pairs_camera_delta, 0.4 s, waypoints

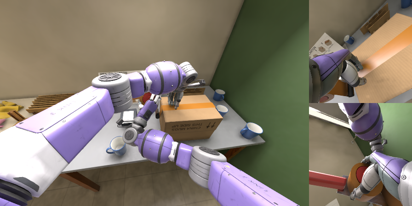R -40 -38 554, -10 -64 76, 79 -52 -33, 96, tips 15 -7 124, 22 105 123, 4 106 125, -13 107 121. L 119 13 598, -8 91 41, 9 42 -90, 30, tips 15 -25 124, 21 -69 125, 4 -69 125, -12 -70 122. Base. Head 7 41. Camera 1436, 0 -75 -66

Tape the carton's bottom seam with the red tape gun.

R: position x=+0 y=+0 z=+0 rotation rx=+0.0 ry=+0.0 rz=+0.2 grip=-13 thumb thumb_x=-1 thumb_y=+17 thumb_z=+1 index index_x=-2 index_y=-19 index_z=+4 middle middle_x=+1 middle_y=-16 middle_z=+1 ring ring_x=+4 ring_y=-13 ring_z=+3 | L: position x=+0 y=+17 z=+15 rotation rx=+0.1 ry=+0.1 rz=-0.1 grip=+1 thumb thumb_x=+0 thumb_y=+0 thumb_z=+0 index index_x=+1 index_y=-2 index_z=+0 middle middle_x=-1 middle_y=+1 middle_z=+0 ring ring_x=-1 ring_y=+0 ring_z=+0 | base forward=+0 left=+0 turn_left=+0.0
